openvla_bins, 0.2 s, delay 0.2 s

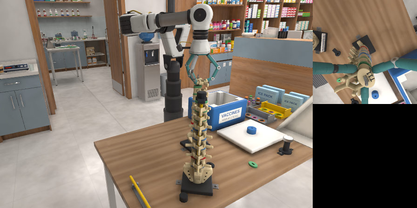R 178 -71 917, 2 92 38, 50 -34 79, 32, tips 0 -23 167, 18 11 167, -21 12 167. Base. Camera 566, -3 -93 -36

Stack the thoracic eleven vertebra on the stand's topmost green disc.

128 129 129 128 128 128 25 128 128 128 128 128 128 128 128 128 128 128 128
